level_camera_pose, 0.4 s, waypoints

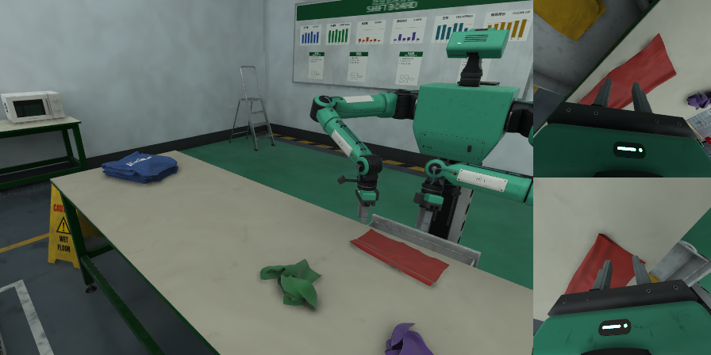R 365 569 1017, -1 100 -3, 6 3 100, 38. L 557 566 951, -20 95 -24, -10 -27 -96, 38. Base. Camera 1459, 0 37 93, 100 0 0
R591642504499600497506503600038 L639641488480595476490473404038 B500500500

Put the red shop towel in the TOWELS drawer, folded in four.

R586645499505600498470503595038 L625644498491597480527483405038
